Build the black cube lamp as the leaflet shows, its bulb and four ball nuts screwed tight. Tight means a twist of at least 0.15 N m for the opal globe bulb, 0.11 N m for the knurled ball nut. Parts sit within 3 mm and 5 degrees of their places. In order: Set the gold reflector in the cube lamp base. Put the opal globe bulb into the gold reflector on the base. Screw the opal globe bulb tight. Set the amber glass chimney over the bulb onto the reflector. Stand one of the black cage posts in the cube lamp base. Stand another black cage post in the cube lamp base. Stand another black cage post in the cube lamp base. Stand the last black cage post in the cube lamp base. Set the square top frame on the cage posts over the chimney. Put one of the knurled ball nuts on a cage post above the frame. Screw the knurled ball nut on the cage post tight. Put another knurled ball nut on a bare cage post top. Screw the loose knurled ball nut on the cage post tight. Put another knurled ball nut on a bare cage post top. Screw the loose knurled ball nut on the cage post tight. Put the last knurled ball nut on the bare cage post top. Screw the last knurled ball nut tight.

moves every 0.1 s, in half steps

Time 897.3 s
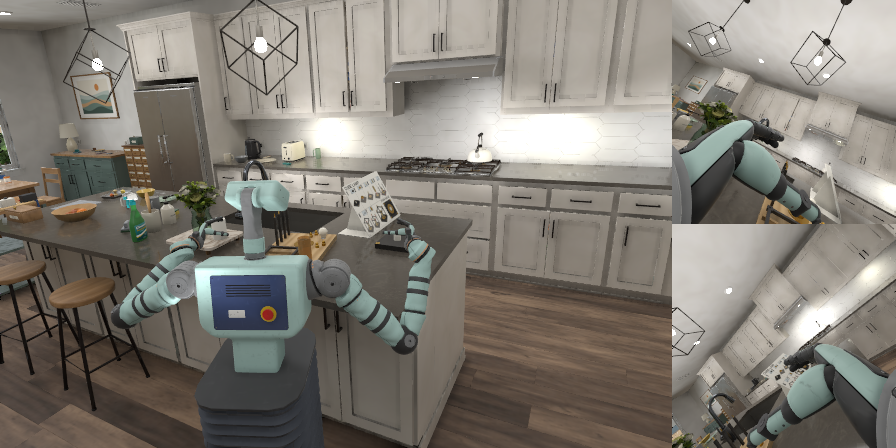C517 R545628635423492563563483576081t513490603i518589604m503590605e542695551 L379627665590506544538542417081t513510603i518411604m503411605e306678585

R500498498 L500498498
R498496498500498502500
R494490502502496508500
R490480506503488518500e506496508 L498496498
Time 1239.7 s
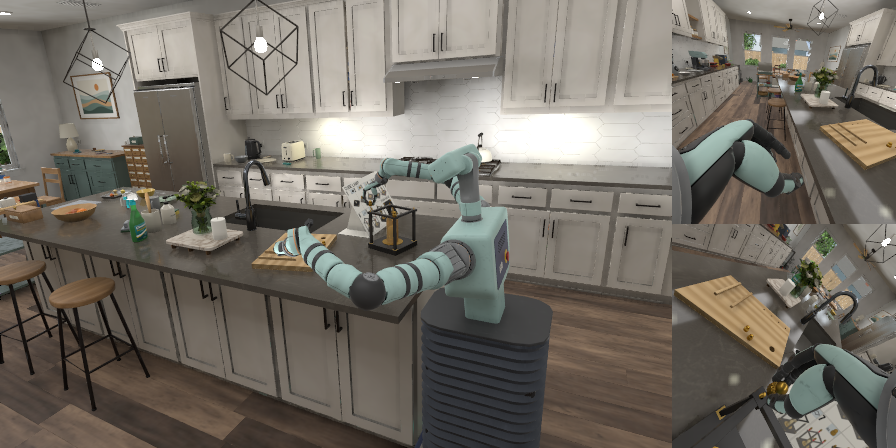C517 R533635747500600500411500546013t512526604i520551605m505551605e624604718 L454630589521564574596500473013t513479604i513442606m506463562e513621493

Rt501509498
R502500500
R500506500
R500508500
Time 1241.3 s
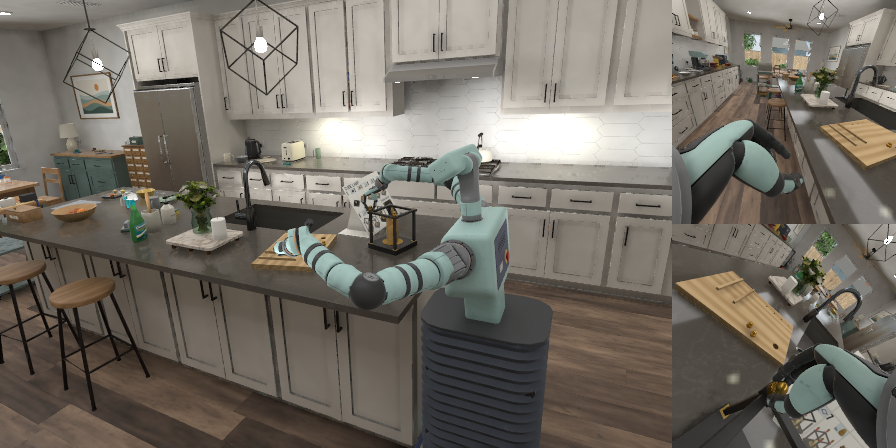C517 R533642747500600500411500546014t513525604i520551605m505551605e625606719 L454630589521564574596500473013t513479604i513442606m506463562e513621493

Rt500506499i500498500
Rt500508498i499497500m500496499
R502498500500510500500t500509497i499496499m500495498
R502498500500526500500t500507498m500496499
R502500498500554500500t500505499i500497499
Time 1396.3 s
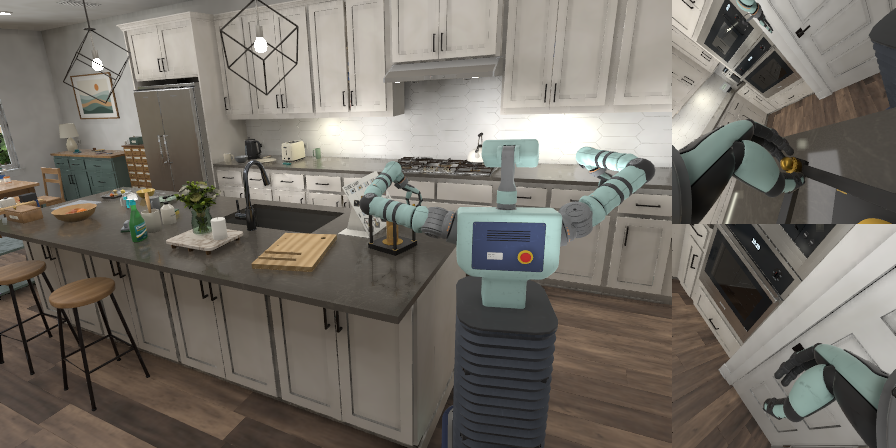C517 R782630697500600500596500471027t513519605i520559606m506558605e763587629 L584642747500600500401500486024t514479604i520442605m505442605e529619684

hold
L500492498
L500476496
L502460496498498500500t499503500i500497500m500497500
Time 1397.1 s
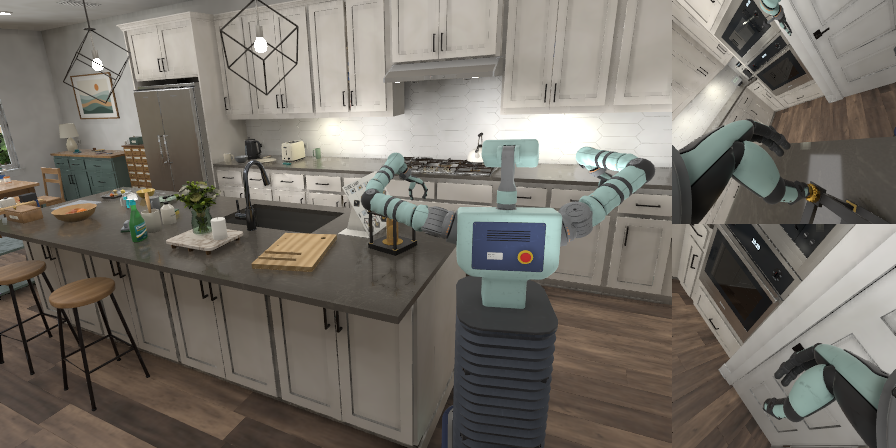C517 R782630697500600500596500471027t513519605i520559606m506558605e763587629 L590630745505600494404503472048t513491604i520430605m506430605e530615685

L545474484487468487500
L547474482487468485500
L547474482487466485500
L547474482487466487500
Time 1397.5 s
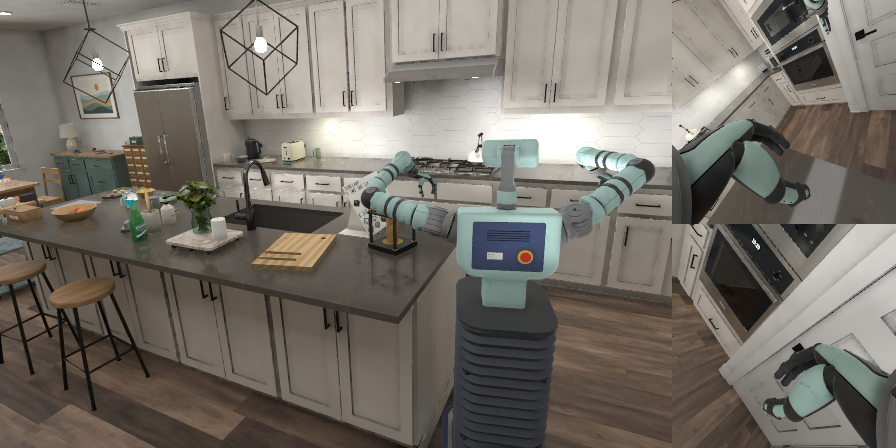C517 R782630697500600500596500471027t513519605i520559606m506558605e763587629 L601625742517598487415508448049t513492604i520429605m506429605e530612685

L547474482485468487500
L547474482485468485500e506484502
L547474482487468485500e506480500
L547472482487468487500e508486504
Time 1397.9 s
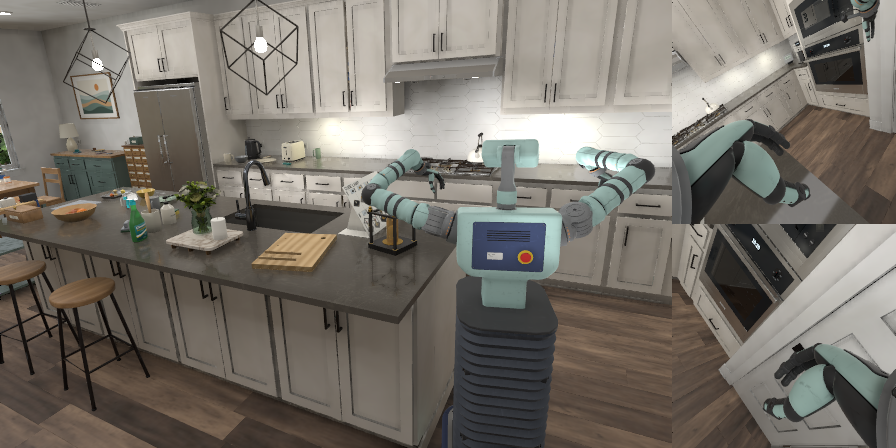C517 R782630697500600500596500471027t513519605i520559606m506558605e763587629 L612620738530594482431508428050t513492604i520429605m506429605e531609684

L547474482487468487500
L547474482487468485500
L547474482487468485500
L547474482487468487500
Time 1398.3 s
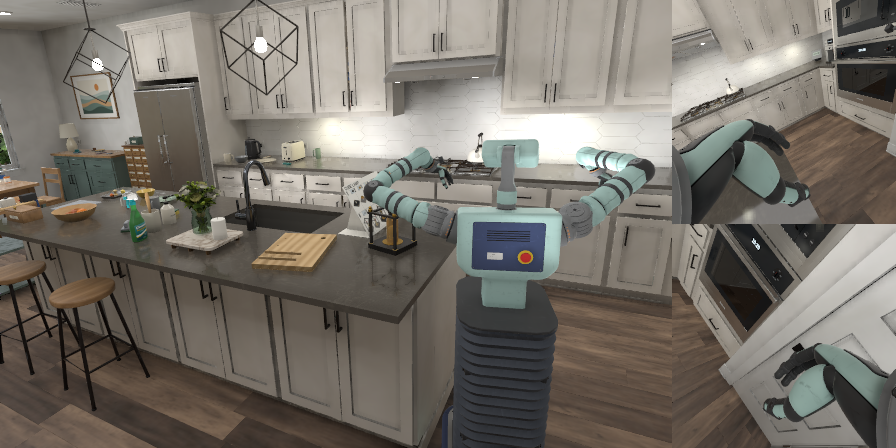C517 R782630697500600500596500471027t513519605i520559606m506558605e763587629 L623614735544588481451506413050t513492604i520429605m506429605e533606686

L543474482487468487500
L539476482488470489500
L533482485490476492500
L525486489492482492500
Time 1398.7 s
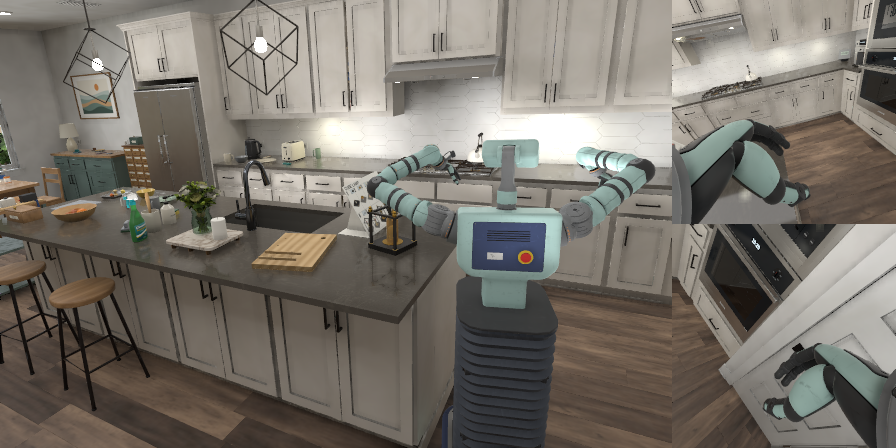C517 R782630697500600500596500471027t513519605i520559606m506558605e763587629 L632610732553583484470501405050t513492604i520429605m506429605e537602688

L512490493
hold
hold
L498498498
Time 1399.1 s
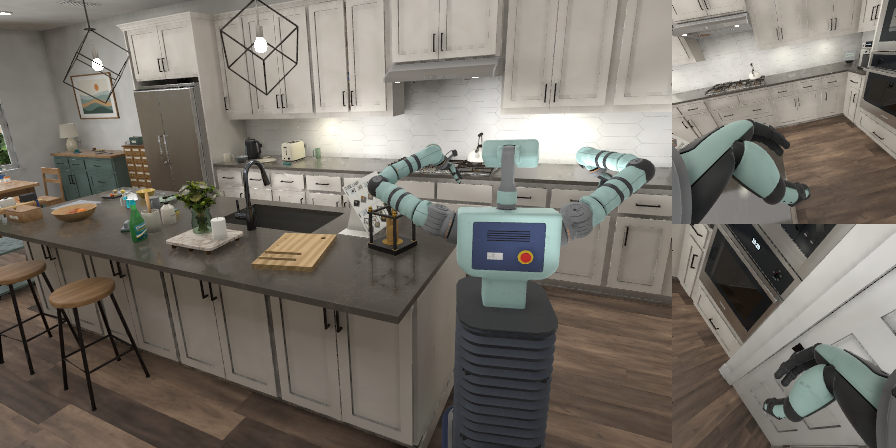C517 R782630697500600500596500471027t513519605i520559606m506558605e763587629 L633610731555582484472500404050t513492604i520429605m506429605e538601689

hold
hold
hold
hold
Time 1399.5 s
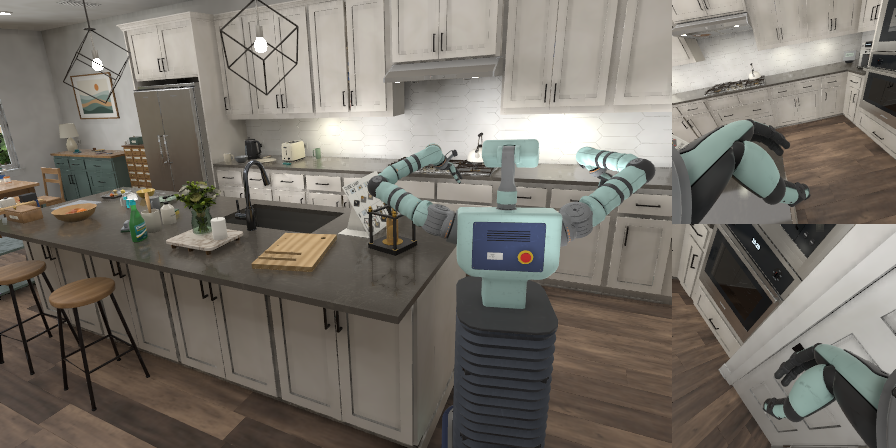C517 R782630697500600500596500471027t513519605i520559606m506558605e763587629 L633610731555582484472500404050t513492604i520429605m506429605e538601689

hold
hold
hold
hold
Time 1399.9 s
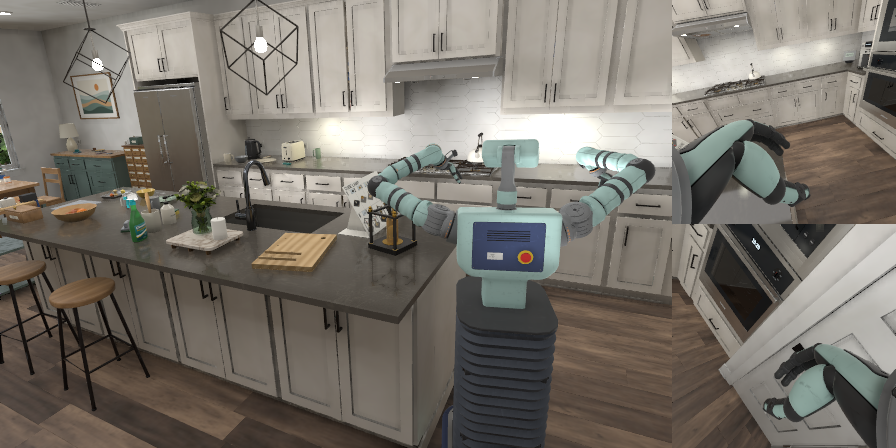C517 R782630697500600500596500471027t513519605i520559606m506558605e763587629 L633610731555582484472500404050t513492604i520429605m506429605e538601689

done
